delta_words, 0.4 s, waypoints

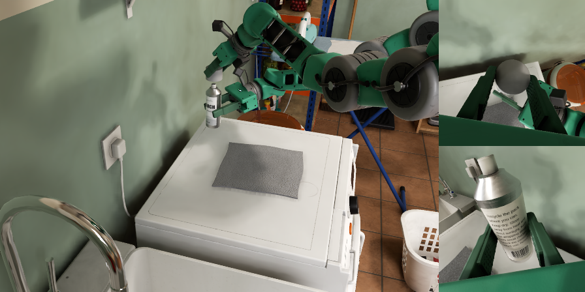R -18 613 1186, -86 21 -46, -47 0 88, 45. L -6 487 1192, -49 74 46, 68 -1 73, 48. Camera 747, 1 53 85, 100 -2 0

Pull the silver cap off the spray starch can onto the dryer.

R right 0 tipaway 0 close 9 L up 13 close 9
